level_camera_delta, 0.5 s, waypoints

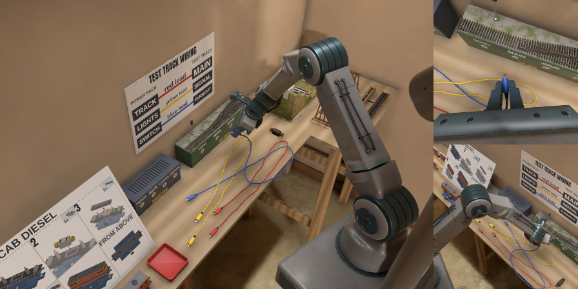R 73 987 1112, -43 89 18, 23 -9 97, 12. Camera 1104, 0 69 73, 100 0 0

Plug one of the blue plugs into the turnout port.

R581515629505537499489
